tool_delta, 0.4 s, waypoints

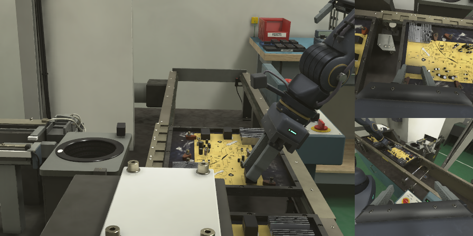R 450 130 1347, -70 54 -46, -64 -19 75, 110. L 144 342 802, -51 86 1, 2 0 100, 39. Camera 1278, 0 29 96, 100 -2 0

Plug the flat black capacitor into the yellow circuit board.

R500500500 L501500501500500500492
